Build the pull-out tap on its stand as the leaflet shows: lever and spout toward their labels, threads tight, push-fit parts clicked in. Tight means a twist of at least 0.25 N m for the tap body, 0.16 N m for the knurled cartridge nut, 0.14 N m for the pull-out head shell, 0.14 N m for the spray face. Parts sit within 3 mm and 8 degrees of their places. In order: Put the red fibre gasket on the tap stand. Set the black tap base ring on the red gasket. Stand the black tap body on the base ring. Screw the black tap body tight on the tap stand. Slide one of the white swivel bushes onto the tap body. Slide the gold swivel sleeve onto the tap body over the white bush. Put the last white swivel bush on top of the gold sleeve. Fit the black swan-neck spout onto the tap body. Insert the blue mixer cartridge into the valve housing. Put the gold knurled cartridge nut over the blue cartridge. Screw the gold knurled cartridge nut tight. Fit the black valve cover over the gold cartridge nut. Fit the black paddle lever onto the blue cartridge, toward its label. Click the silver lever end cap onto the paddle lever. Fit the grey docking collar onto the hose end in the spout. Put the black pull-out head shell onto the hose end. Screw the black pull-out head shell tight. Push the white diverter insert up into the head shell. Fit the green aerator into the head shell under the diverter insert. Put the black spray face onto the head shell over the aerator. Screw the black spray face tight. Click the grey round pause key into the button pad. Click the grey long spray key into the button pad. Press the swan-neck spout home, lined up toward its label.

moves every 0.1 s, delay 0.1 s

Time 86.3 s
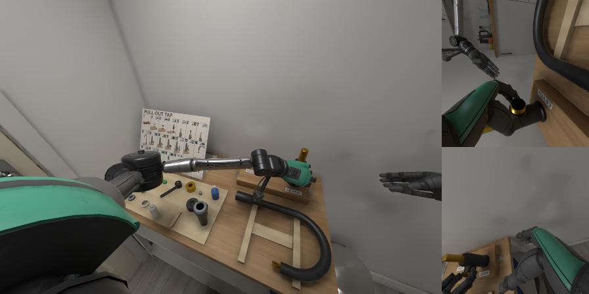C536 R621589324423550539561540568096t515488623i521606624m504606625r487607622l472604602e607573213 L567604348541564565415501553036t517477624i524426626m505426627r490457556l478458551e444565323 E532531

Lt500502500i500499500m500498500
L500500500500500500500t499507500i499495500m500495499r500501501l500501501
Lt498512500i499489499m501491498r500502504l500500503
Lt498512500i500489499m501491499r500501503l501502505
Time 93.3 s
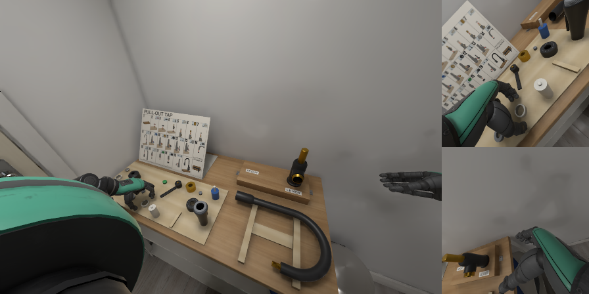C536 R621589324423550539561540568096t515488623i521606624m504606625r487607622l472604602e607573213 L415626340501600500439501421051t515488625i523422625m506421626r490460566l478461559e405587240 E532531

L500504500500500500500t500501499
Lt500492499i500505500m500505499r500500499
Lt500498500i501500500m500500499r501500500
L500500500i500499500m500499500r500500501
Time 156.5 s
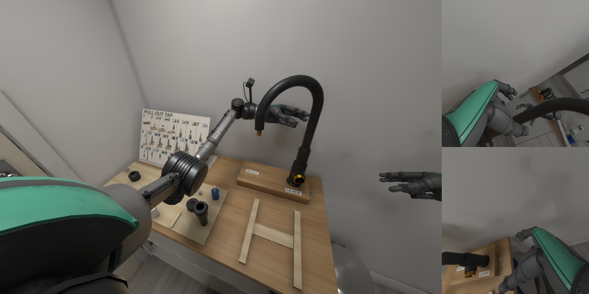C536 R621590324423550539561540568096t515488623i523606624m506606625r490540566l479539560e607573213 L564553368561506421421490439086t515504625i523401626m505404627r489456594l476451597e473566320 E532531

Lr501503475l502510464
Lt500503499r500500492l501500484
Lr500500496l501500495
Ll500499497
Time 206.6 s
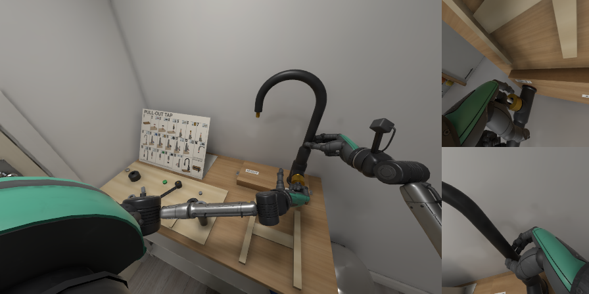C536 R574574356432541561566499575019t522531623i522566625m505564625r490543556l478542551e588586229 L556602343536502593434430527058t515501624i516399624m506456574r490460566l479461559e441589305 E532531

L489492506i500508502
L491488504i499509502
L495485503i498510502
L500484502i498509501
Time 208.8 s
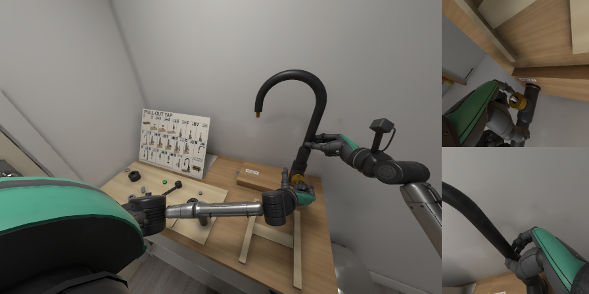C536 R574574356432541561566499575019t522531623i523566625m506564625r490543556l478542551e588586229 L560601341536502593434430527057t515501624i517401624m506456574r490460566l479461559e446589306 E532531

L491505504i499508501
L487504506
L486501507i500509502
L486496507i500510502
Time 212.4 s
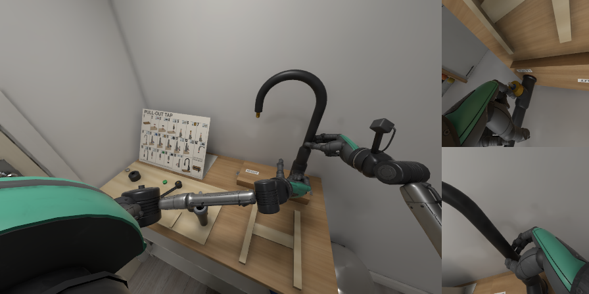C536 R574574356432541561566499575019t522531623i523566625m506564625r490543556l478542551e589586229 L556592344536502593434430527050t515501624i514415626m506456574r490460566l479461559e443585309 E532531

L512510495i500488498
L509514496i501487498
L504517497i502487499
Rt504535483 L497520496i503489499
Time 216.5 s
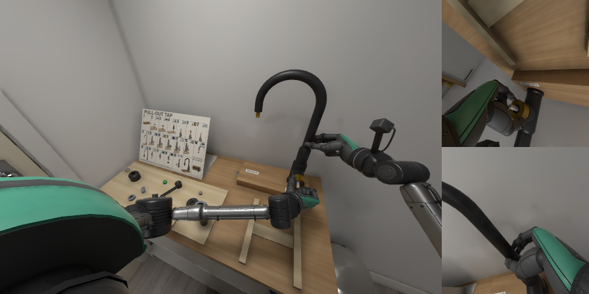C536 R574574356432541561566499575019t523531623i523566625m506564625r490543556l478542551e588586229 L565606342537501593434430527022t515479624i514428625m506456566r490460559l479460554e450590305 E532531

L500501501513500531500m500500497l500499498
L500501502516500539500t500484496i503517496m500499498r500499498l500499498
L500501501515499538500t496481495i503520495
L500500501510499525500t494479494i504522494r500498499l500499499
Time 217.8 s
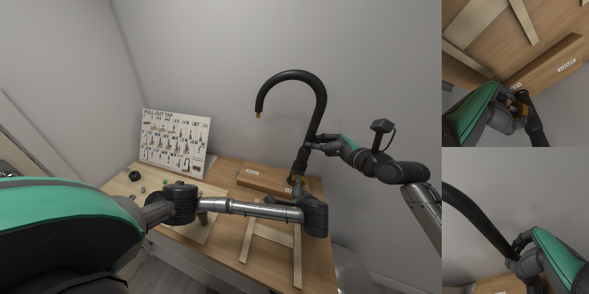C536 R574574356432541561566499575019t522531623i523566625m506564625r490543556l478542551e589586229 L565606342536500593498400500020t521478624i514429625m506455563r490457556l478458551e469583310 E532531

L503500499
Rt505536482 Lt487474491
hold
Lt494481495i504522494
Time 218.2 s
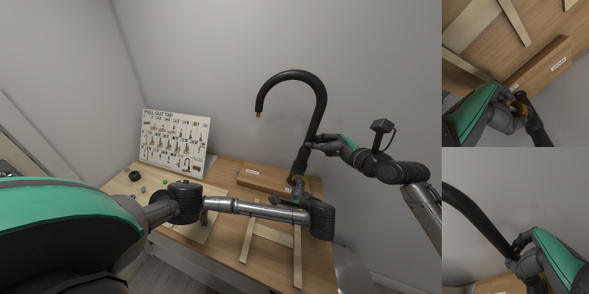C536 R574574356432541561566499575019t523531623i523566625m506564625r490543556l478542551e589586229 L565606342536500593507400497020t522477624i514430625m506455563r490457556l478458551e471582310 E532531

L501499499t496493499i501508499
L499499498500500500500t500501500i500499500
Lt499502500i500499500
L499499498t499502500i500499500
L497499493t499502500i500499500
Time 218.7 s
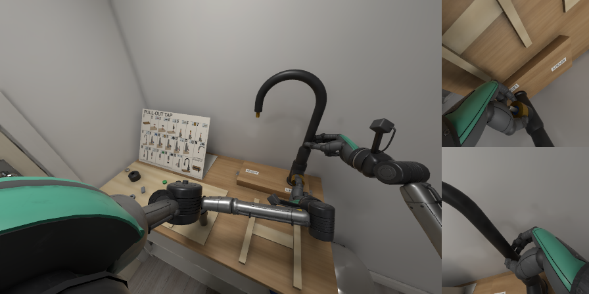C536 R574574356432541561566499575019t523531623i523566625m506564625r490543556l478542551e588586229 L564606342536500593507400497023t523479624i514427625m506455563r490457556l478458551e471582310 E532531

L494499487t498506500i500495500m500500502r500501501l500501501
L492500482t496510500i501489500m500501506r500502504
L492500481t495508500i501492500m500502507r500501504l501502505
L492500481t496504500m500501507r500501507l501501503
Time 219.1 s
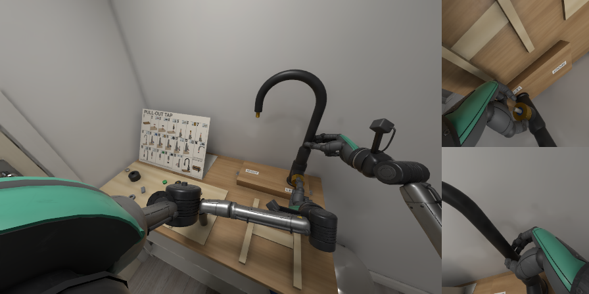C536 R574574356432541561566499575019t523531623i523566625m506564625r490543556l478542551e588586229 L562605336536500593507400497034t520487624i514418625m506456567r490459559l478459552e470583309 E532531

L493500483t496501500m500500505l501501505
L495500490r500501504l501501504
L498500496m500499502r500500502
Ll500500502
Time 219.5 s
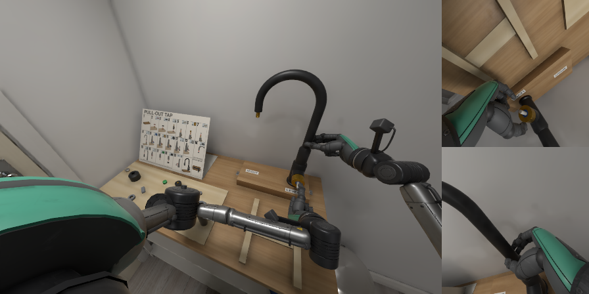C536 R574574356432541561566499575019t523531623i523566625m506564625r490543556l478542551e588586229 L559605330536500593507400497037t515489624i515417625m506457573r490460565l479461558e469585308 E532531

Lr500500501
hold
Lt500502500i501497500m500500504
Lt500509501i503489501m499496522
Lt500517500i506482500m498473543
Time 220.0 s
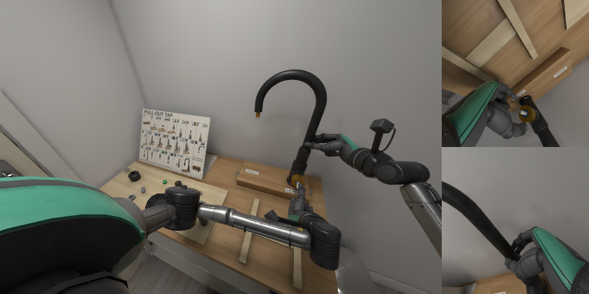C536 R574574356432541561566499575019t523531623i523566625m506564625r490543556l478542551e588586229 L559605330536500593507400497040t515490624i516415626m506456578r490460566l478461559e469585308 E532531

Lt500519498i506483498m499448543
Lt500513498i506490498m500446525
Li503495499m502465506
Lm502485500
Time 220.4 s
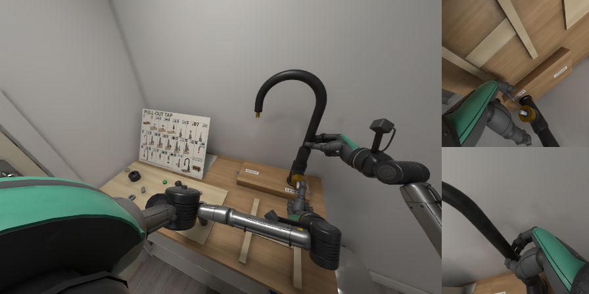C536 R574574356432541561566499575019t523531623i523566625m506564625r490543556l478542551e588586229 L559605330536500593507400497096t515511623i523395624m505403626r490460566l478461559e469585308 E532531

hold
hold
L490501503497495496500t500493502i500503501m500502500
L479502507494490491500t500487501i500508501m500508499
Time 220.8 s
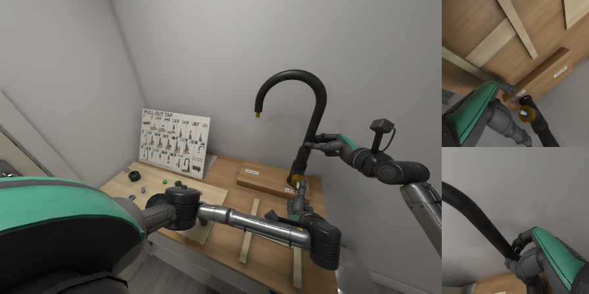C536 R574574356432541561566499575019t523531623i523566625m506564625r490543556l478542551e588586229 L559605330535500594506400497096t515512623i524394624m507394626r490460566l478461559e469585308 E532531

L470504512491486487500t500486501i500511501m500511500
L464504516489484485500t500490500i500512500m500512500
L458504520487480483500t500497500i500511500m500512500
L453504524486477481500t500496500i500504500m500505500
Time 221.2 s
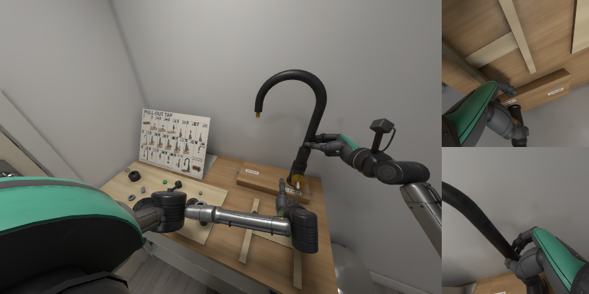C536 R574574356432541561566499575019t523531623i523566625m506564625r490543556l478542551e588586229 L543608337512511599482402513071t515496625i523410626m506410625r490460566l478461559e456588307 E532531

L449504526485474480500t500499500i500499500m499500500
L445504527485472480500t501486499i500505500m500505499r500500499l501500499
L443503526486471481500t500499500i500502500m500503500r501500500l501500500
L442502526487471482500t500490500i500506500m500506500r500500499
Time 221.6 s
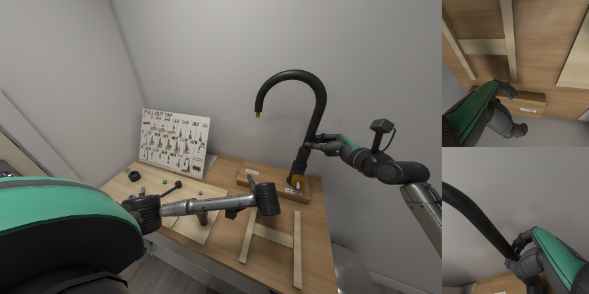C536 R574574356432541561566499575019t523531623i523566625m506564625r490543556l478542551e588586229 L522610346484530594453414519060t515488624i523414626m506414625r490460566l479461559e442589305 E532531

L442501525487471483500t500505500i500499500m500499501r500500501
L441500524488471484500i500499500m500499500e462493488
L440500523490470485500m500498500e464493485
L440500523491470485500e465491484
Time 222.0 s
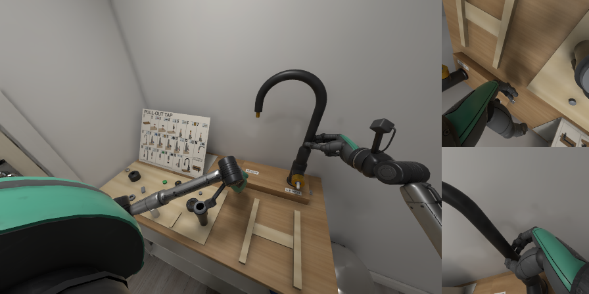C536 R574574356432541561566499575019t523531623i523566625m506564625r490543556l478542551e588586229 L497611355459553574427432508062t515491625i523414626m506414625r490460566l479461559e425586301 E532531

L439499522492470485500e466489483
L438499521493470485500e469491480
L437499520494471485500e474494477
L436499520495471485500e480499475
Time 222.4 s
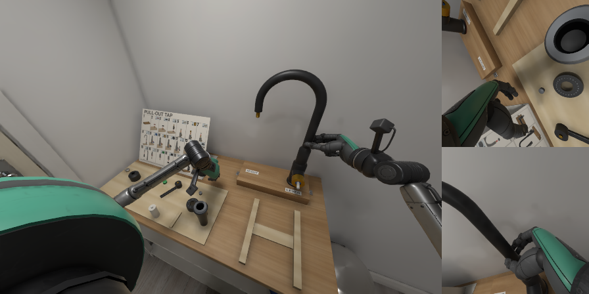C536 R574574356432541561566499575019t523531623i523566625m506564625r490543556l478542551e588586229 L468612363447573542415452477064t515493624i523414626m506414625r490460567l479461559e408582291 E532531

L435499519496471485500e487504474
L435499518497470485500
L434499517498470485500
L434499516498471484500
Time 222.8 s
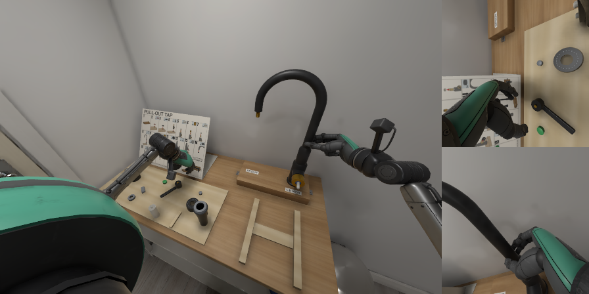C536 R574574356432541561566499575019t523531623i523566625m506564625r490543556l478542551e588586229 L444612369452585519421467448064t515493624i523414626m506414625r490460567l479461559e404583283 E532531

L433498514499471484500
L433497514501471484500
L434497513502471484500
L436497512502472483500
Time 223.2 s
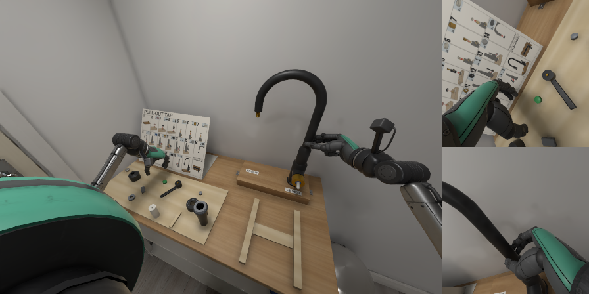C536 R574574356432541561566499575019t523531623i523566625m506564625r490543556l478542551e588586229 L414612374473596500447485417064t515493624i523414626m506414625r490460567l479461559e406587277 E532531

L441499510503474484500
L447500508503477486500
L456504506503480489500
L464506506503484491500
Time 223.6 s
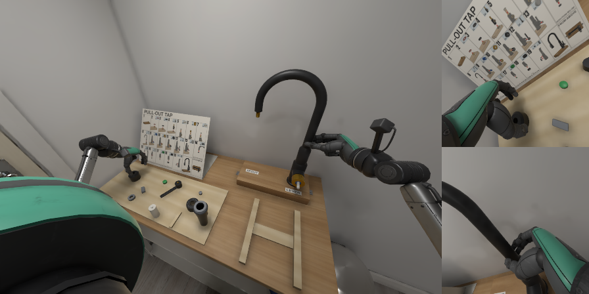C536 R574574356432541561566499575019t523531623i523566625m506564625r490543556l478542551e589586229 L392612377496600498476497403064t515493624i523414626m506414625r490460567l479461559e407587278 E532531

L476511505502489494500
L486513503501494497500
L495510501
L499504501501499500500
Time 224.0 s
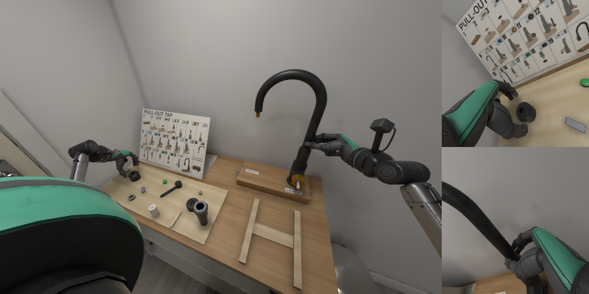C536 R574574356432541561566499575019t523531623i523566625m506564625r490543556l478542551e589586229 L386617378502600500487500401064t515493624i523414626m506414625r490460567l479461559e407587279 E532531

hold
L500500500
L500501500
L501505500
L501511500
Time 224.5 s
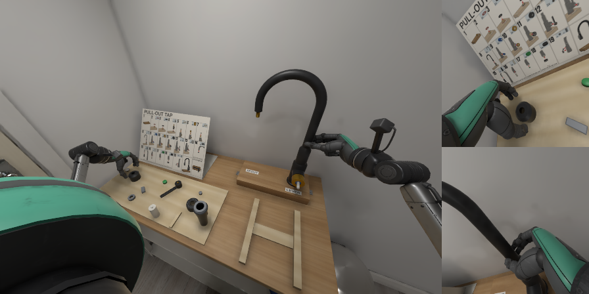C536 R574574356432541561566499575019t523531623i523566625m506564625r490543556l478542551e588586229 L386617378502600501487501401064t515493624i523414626m506414625r490460567l479461559e408588279 E532531

L501514500
L500515501
L500514501499501501500
L500511500
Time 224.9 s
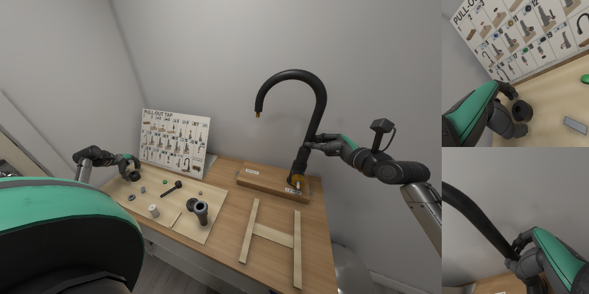C536 R574574356432541561566499575019t523531623i523566625m506564625r490543556l478542551e588586229 L386622378502600501487501401064t515493624i523414626m506414625r490460567l479461559e409589278 E532531

L500506500
hold
hold
hold
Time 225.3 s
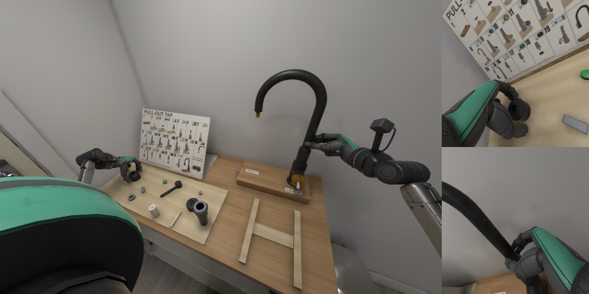C536 R574574356432541561566499575019t523531623i523566625m506564625r490543556l478542551e588586229 L386625378501600500486500401064t515493624i523414626m506414625r490460567l479461559e409589278 E532531

Lt500495500i500504500m500505500
hold
Lt500495500i500504500m500505500
Rt504535483 Lt500496500i500505500m500505500
Lt500496500m500505500
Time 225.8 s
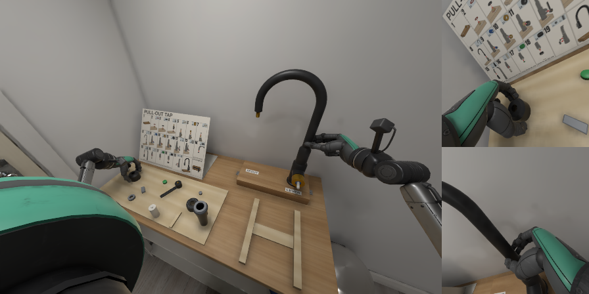C536 R574574356432541561566499575019t523531623i523566625m506564625r490543556l478542551e588586229 L386625378501600500486500401054t515488624i523418626m506419625r490460567l479461559e409589278 E532531

Lt500496500i500505500m500505500
Lt500496500i500505500m500505500
Lt500496500i500505500m500505500
Lt499501500i500506500m500500499
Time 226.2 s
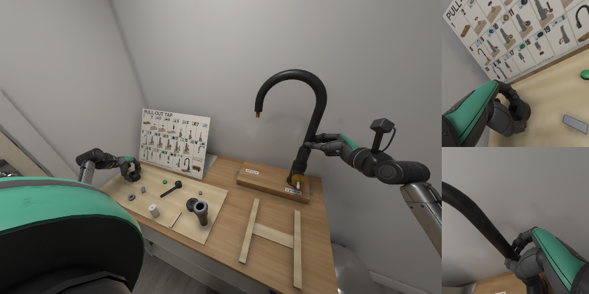C536 R574574356432541561566499575019t523531623i523566625m506564625r490543556l478542551e588586229 L386625378501600500486500401044t516484625i523425626m506425626r490460567l479461559e409589278 E532531

Lt500499500i500501500m500501500
Lt500489499i500504499m500505499r500500498l500500499
Lt502479496i499507498m500509498r500500497l500500497
Lt502475494i499511497m500512496r500500497
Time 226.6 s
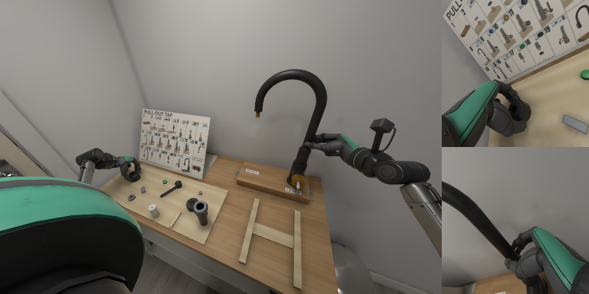C536 R574574356432541561566499575019t523531623i523566625m506564625r490543556l478542551e588586229 L386625378501600500486500401042t515484625i524426626m506426625r490460565l479461559e409589278 E532531

Lr500500497l501500497
Lt501476495i499513498m500513496r500500497
Lr500500497l501499498
Lr500500497l500500498
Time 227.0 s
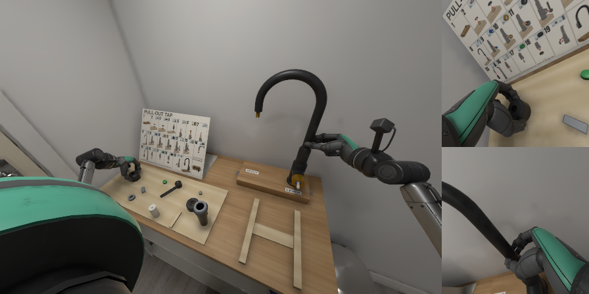C536 R574574356432541561566499575019t523531623i523566625m506564625r490543556l478542551e588586229 L386625378501600500486500401041t515482624i524427625m506426625r490460561l479461555e409589278 E532531

hold
Lt502476494i498511497r500499497l500500498
hold
L500499500
L500498500r499499499l500499499
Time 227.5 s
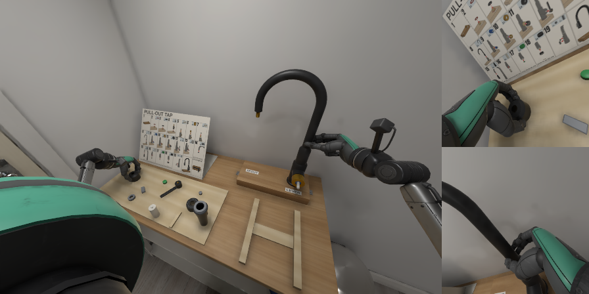C536 R574574356432541561566499575019t523531623i523566625m506564625r490543556l478542551e588586229 L386625378501600500486500401041t515482624i524427625m507426625r490459558l479460553e409589278 E532531

L500496500
L500494500
L502488500t503476495r500499499l500499499
L507481498500502502500
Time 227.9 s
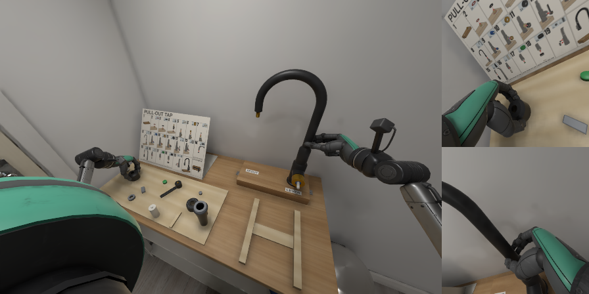C536 R574574356432541561566499575019t523531623i523566625m506564625r490543556l478542551e588586229 L386623378501600500486500401041t515482624i524427625m507426625r490459557l478459552e409589278 E532531

L518479496499506505500
L531482492498511509500
L544487489498516512500
L553493485498519514500
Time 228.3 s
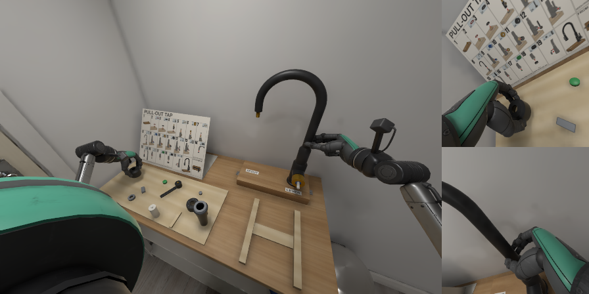C536 R574574356432541561566499575019t523531623i523566625m506564625r490543556l478542551e589586229 L395615376492600499476497403041t516483624i524427625m507427625r490458556l478459551e408590275 E532531

L560496483499522515500
L565498481499524516500
L567498480500525517500
L567498480501526516500
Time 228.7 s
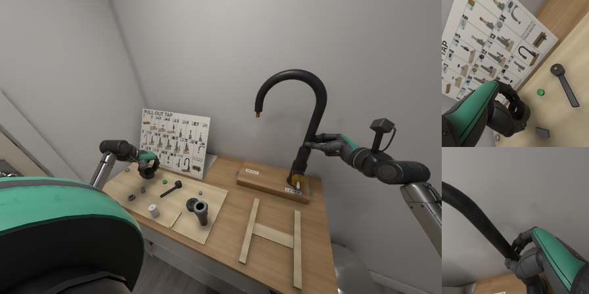C536 R574574356432541561566499575019t523531623i523566625m506564625r490543556l478542551e588586229 L419613369469595504448487415040t517482624i524428625m506427625r490458556l478459551e407590269 E532531

L566498480503527515500
L566498479504527515500t500476494r500499499e497496505
L566499478505527515500
L565498479505526514500
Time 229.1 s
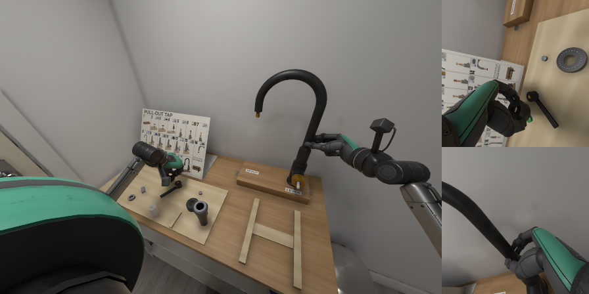C536 R574574356432541561566499575019t523531623i523566625m506564625r490543556l478542551e588586229 L443612362454586521427477436040t517482624i524428625m506427625r490458556l478459551e405589270 E532531

L564499479506527513500
L563498479507527512500
L563498478509527512500e512500525
L562498478510527511500e518504523
